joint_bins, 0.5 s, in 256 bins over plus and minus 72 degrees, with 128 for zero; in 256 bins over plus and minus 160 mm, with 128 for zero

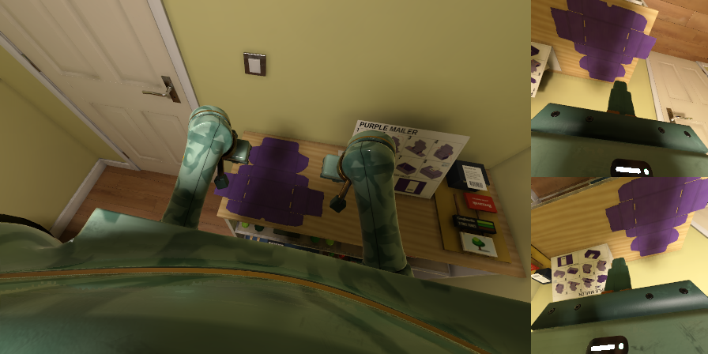R joints 7 0 -25 120 47 -139 77, 377 -118 399, 33 -1 -94, 2 100 0, 0. L joints 3 -1 -15 123 46 -136 63, 378 166 398, 34 -1 -94, 0 100 0, 0. Torso joints 676. Base. Camera 75 14 896, 47 10 -88, 21 -98 0

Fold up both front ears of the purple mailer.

128 127 128 129 128 127 128 0 128 128 128 129 128 127 128 0 113 128 128 128
